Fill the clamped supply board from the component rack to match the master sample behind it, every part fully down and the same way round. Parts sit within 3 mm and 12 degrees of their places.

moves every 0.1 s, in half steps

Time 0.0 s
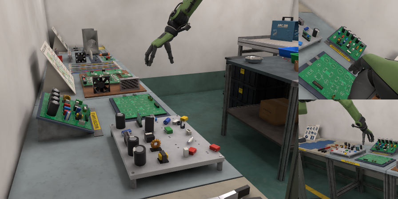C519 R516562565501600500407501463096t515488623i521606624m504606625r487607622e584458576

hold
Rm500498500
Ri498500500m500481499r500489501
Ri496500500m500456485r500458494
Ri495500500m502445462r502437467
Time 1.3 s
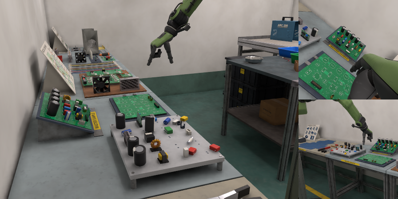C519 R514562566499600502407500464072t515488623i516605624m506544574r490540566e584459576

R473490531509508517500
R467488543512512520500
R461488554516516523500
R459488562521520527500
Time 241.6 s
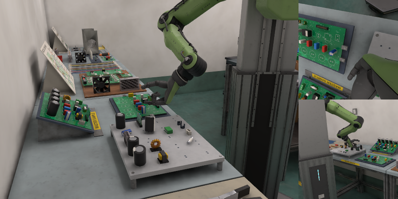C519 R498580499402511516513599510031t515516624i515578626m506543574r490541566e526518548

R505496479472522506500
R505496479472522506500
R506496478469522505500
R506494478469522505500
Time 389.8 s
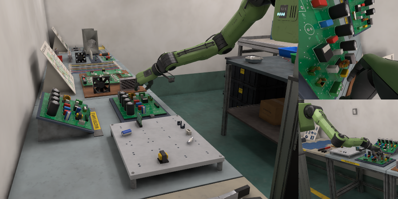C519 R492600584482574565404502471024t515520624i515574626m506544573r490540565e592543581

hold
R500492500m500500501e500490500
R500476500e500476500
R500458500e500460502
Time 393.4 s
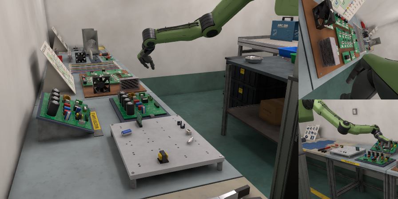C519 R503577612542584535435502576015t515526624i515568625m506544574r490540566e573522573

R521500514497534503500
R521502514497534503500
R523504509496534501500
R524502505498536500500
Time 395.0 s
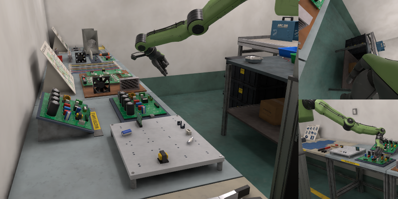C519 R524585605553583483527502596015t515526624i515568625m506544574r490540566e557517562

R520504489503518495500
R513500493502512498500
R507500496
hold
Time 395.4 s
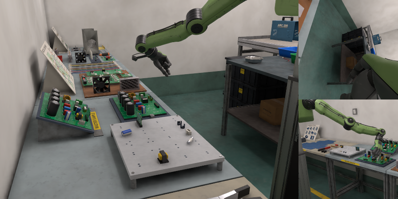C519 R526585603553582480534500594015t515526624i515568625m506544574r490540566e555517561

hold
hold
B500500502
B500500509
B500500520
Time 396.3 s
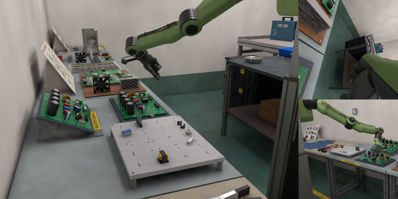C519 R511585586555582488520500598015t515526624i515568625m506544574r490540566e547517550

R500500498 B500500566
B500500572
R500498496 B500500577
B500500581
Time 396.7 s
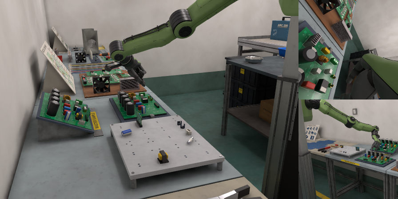C519 R492585555557582500499501600015t515526624i515568625m506544574r490540566e536517529

B500500583
B500500584
B500500583
B500500582
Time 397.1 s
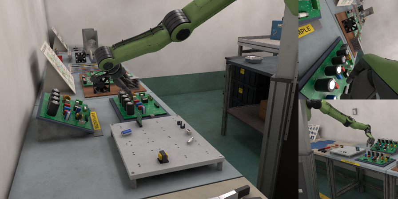C519 R480585517555582514475500597015t515526624i515568625m506544574r490540566e528517503

B500500579
B500500574
R502500501 B500500568
B500500560
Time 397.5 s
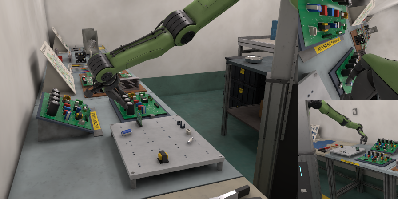C519 R477585483551582525455500590015t515526624i515568625m506544574r490540566e527517478

B500500552
R500500503 B500500543
B500500534
B500500524
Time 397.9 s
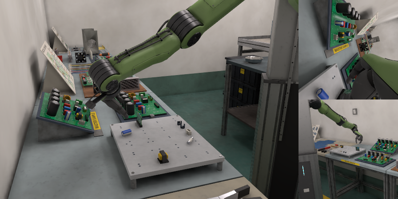C519 R478585464548582531445500584015t515526624i515568625m506544574r490540566e529517463

B500500513
R499498504
hold
hold
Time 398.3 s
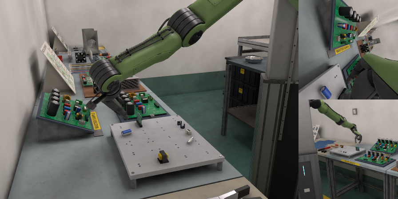C519 R478585462547583531444501583015t515526624i515568625m506544574r490540566e529516460

R501502499
hold
hold
hold
R503498497
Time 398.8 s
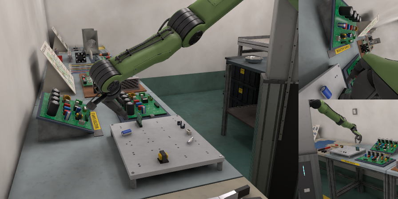C519 R478585462547583531444501583015t515526624i515568625m506544574r490540566e530516460

R502496494
R504494490
R505492488500498500500
R502494491
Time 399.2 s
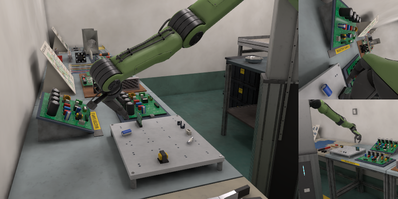C519 R479584460547583532443501582015t515526624i515568625m506544574r490540566e530516460

R501496496
hold
hold
hold
R501504501
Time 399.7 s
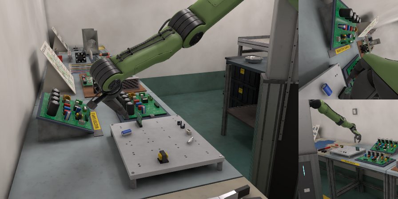C519 R479584460547583531443501582015t515526624i515568625m506544574r490540566e530516460

R501516501e500518500
R501534499e500534497
R500548497e500544497
R499548499e500544497
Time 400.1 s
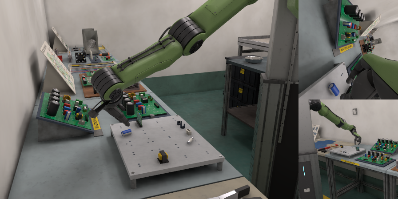C519 R479591460547583531443501582015t515526624i515568625m506544574r490540566e530522460

R500540500e499544501
R500524500e499532501
hold
hold
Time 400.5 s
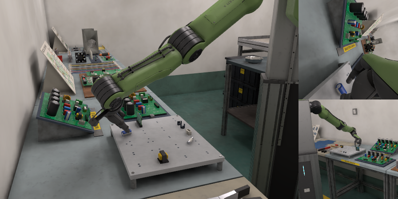C519 R479596460547583531443501582015t515526624i515568625m506544574r490540566e530529460

hold
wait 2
R500502500
hold
R500504500
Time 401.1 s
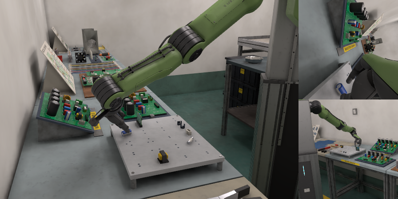C519 R479596460547583531443501582015t515526624i515568625m506544574r490540566e530528460

R500506500e500506500
R500506500
R500506500e499510501
R500508500
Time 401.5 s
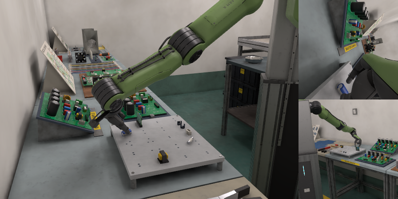C519 R479597460547583531443501582015t515526624i515568625m506544574r490540566e530530460

R501510499e500512500
R501508499
R500508500e500512500
R500508500
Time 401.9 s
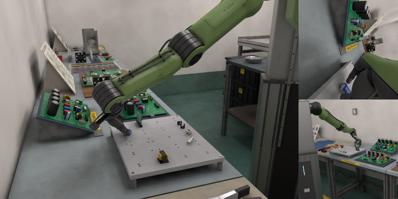C519 R479599459547583531443501582015t515526624i515568625m506544574r490540566e530532460

hold
R500504500e500506500
hold
hold
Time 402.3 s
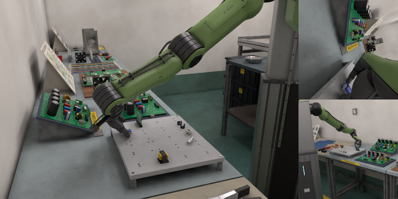C519 R479600460547583531443501582015t515526624i515568625m506544574r490540566e530533460

hold
hold
Rt500505500i500495500
hold
R503500500t500505500i500495500
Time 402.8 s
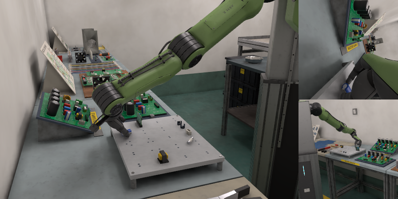C519 R479600460547583531443501582010t515529624i515564625m506544574r490540566e530533460

Rt500504500i500495500
Rt500504500i500495500
R500500500t500502500i500499500
Rt501506498i501493498m500500499r500500499
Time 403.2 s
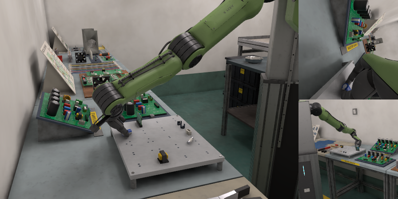C519 R479600460547583532443501582006t515532625i515562626m506544574r490540566e530533460

Rt502514496i503486495m500500497r500500497
Rt502520493i503480492
Rt502519493i503481492m500500497r500500497
Rt502520493i503480493m500500497r500500497
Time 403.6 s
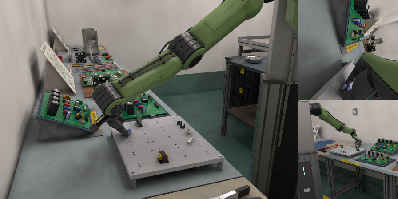C519 R479600460547583531443501582004t515533624i516560625m506544571r490540563e530533460

R501500499m500500497
Rm500500497r500500497
hold
Rm500500497r500501497
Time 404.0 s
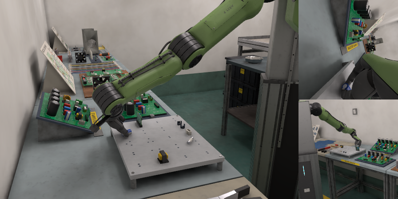C519 R479600459547583531443501582004t515533624i515560626m506544568r490540559e530533460

hold
hold
Rm500500497r500501498
hold
hold
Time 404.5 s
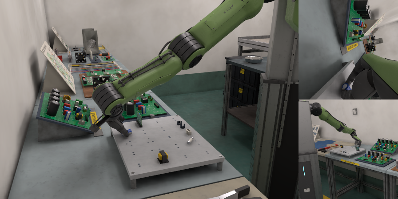C519 R479600459547583531443501582004t515533624i515560626m506544563r490542556e530533460

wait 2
R500498500
R500488500e500488500
R500472500e500472500
R501456501e500458500
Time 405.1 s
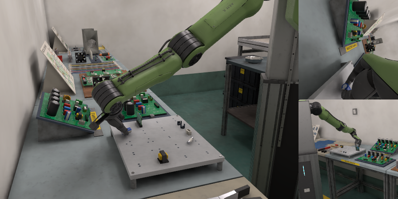C519 R479598459547583532443501582004t515533624i515560626m506544563r490542556e530530460

R503446500e499454501
R503442500e499452501
R501446501e499452501
R501450501499500499500e500452500
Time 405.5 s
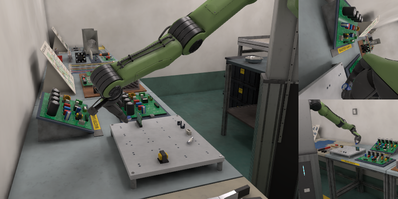C519 R479586459547582532443500582004t515533624i515560626m506544563r490542556e530520461

R501452501e499454499
R503452500e500454500
R503454500e500454500
R501454501e500454500
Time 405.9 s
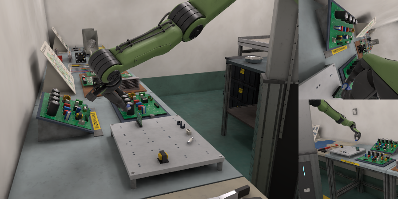C519 R479576459547582532443501582004t515533624i515560626m506544563r490542556e530510460

R501460501e501454499
R501472501e501464499
R501488499
hold
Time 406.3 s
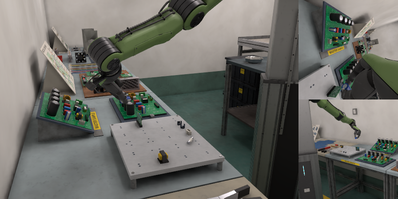C519 R479571459547582531443501582004t515533624i515560626m506544563r490542556e530503460

hold
hold
hold
R501498501 B500500499
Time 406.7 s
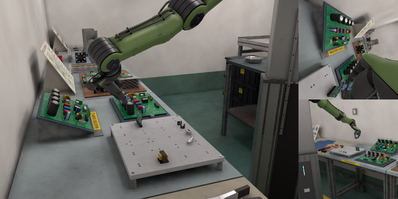C519 R479571459547582531443501582004t515533624i515560626m506544563r490542556e530503460

B500500491
B500500474
R499500504 B500500456
B500500442
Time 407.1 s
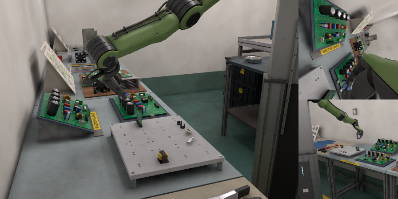C519 R477571474550582528451501587004t515533624i515560626m506544563r490542556e529503467

B500500435
B500500434
B500500440
R501498498 B500500451
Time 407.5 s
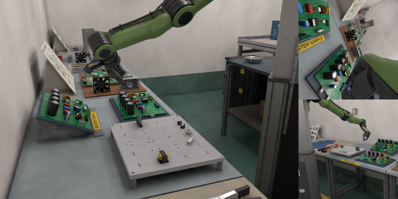C519 R478571504554582518467501595004t515533624i515560626m506544563r490542556e527503489

B500500467
R502498496 B500500485
R501498494
hold
